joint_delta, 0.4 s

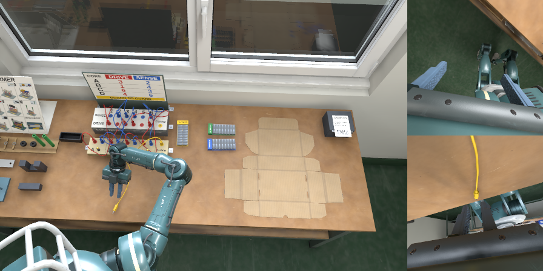R joints 89 43 -108 90 -49 82 -110, 381 -155 825, -56 37 -74, -55 -84 -1, 23. L joints 18 127 25 129 -34 96 -135, 226 271 1116, 0 0 -100, 0 -100 0, 110. Torso joints 311. Base. Camera -121 -360 2196, 42 -16 -89, -34 -94 1

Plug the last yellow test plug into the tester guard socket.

R458540477590466367579500 B500500500
